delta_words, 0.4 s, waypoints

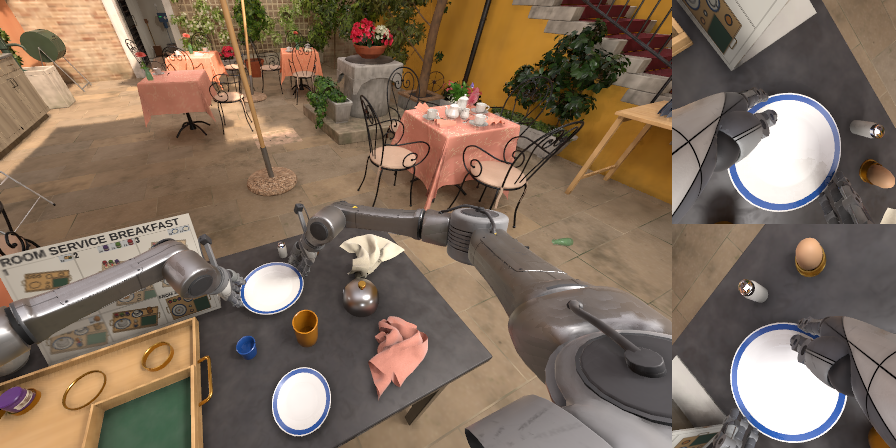R -173 606 489, -84 46 -29, 28 82 50, 38, tips 30 104 101, 29 152 109, 5 165 111, -19 156 106. L -217 604 452, 72 46 52, 57 -82 -6, 40, tips 31 -105 101, 29 -155 104, 5 -167 108, -19 -157 105. Base. Head -20 41. Camera 1541, 0 66 75, 100 0 0

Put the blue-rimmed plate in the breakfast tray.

R left 4 up 10 near 2 tipleft 1 close 1t500500500i501503496m500496503r502495505 L right 4 up 10 away 2 tipaway 1 tipright 1 close 15t500500500i500500500m501511511r501502503 E501500
